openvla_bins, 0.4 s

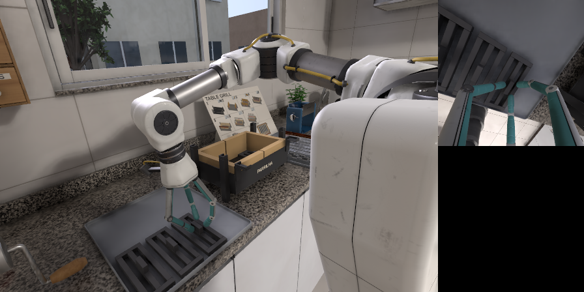R -55 195 580, 21 85 48, 68 -48 55, 29, tips 0 -21 200, 18 11 200, -18 10 200. Base. Camera 421, -7 -93 -35

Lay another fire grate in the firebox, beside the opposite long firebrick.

128 130 129 128 128 128 21 128 132 128 124 126 128 132 126 128 128 128 128
